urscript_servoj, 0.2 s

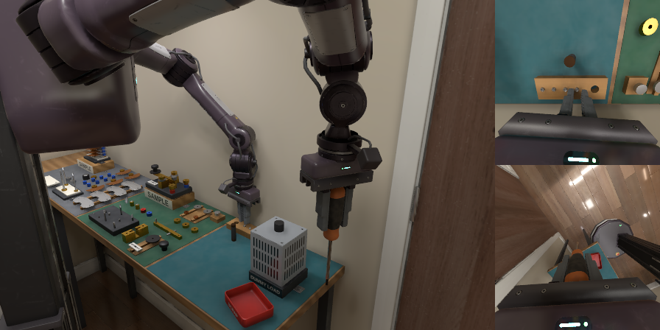R joints 115 53 -127 115 -69 7 -123, 431 -249 334, 0 0 -100, -100 -1 0, 29. L joints 65 42 -117 73 -43 -8 147, 448 293 47, 2 1 -100, -40 92 0, 14. Torso joints 945. Base. Camera 116 -721 647, 30 88 -36, 94 -33 -1
servoj([2.0146, 0.9233, -2.2173, 2.0023, -1.2012, 0.1214, -2.1384]) # right
rq_move(188) # right
servoj([1.1414, 0.7254, -2.0357, 1.2815, -0.7519, -0.1317, 2.5679]) # left
rq_move(222) # left
set_torso([0.945])
set_base([0.000, 0.000, 0.0000])

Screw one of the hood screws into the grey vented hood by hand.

rq_move(254) # right
servoj([1.1357, 0.7199, -2.0356, 1.2720, -0.7477, -0.1298, 2.5651]) # left
set_base([0.000, 0.000, -0.0001])
